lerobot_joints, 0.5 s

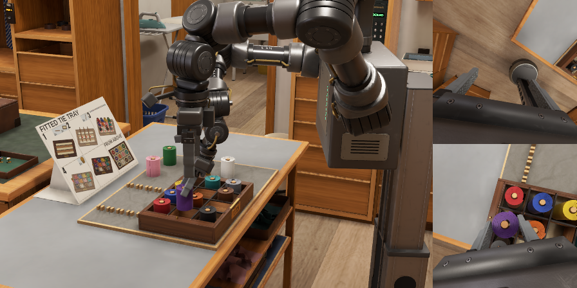R joints 96 7 -119 108 -61 -30 0, 528 -56 147, 45 7 -89, 16 -99 0, 53. L joints -22 136 22 103 -72 39 128, 449 473 445, 0 0 -100, 0 -100 0, 110. Torso joints 874. Base. Camera 328 1629 894, 6 -94 -34, -100 -6 0
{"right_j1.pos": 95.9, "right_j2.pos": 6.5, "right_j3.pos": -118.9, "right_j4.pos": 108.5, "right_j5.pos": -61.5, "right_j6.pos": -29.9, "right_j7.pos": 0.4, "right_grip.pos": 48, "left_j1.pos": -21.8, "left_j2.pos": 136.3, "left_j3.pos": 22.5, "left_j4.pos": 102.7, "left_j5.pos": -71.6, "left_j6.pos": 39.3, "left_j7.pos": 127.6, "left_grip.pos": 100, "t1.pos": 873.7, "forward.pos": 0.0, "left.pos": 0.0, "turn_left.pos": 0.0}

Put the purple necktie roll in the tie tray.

{"right_j1.pos": 91.7, "right_j2.pos": 6.3, "right_j3.pos": -120.5, "right_j4.pos": 105.1, "right_j5.pos": -58.7, "right_j6.pos": -32.9, "right_j7.pos": -3.0, "right_grip.pos": 40, "left_j1.pos": -21.9, "left_j2.pos": 136.4, "left_j3.pos": 22.5, "left_j4.pos": 102.6, "left_j5.pos": -71.6, "left_j6.pos": 39.3, "left_j7.pos": 127.6, "left_grip.pos": 100, "t1.pos": 873.7, "forward.pos": 0.0, "left.pos": 0.0, "turn_left.pos": 0.0}
